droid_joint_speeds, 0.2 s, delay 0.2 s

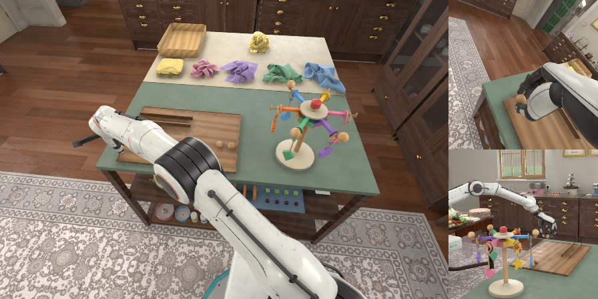R joints -62 64 51 -29 36 23, 476 757 844, 0 1 -100, 71 70 1, 20, tips 21 47 175, 33 88 177, 8 88 177, -14 60 80, -31 59 72. Torso joints 523. Base. Camera 14 179 1587, 60 15 -79, 25 -97 0

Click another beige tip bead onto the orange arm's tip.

[0.19, -0.56, 0.65, 0.03, 0.02, -0.04, 0.96, 0.000, 0.000, 0.000, 0.000, 0.000, 0.000, 0.000, 0.000, 0.000, 0.000, 0.000, 0.000, 0.000, 0.000, 0.000, 0.000, 0.000, 0.000, 0.00]
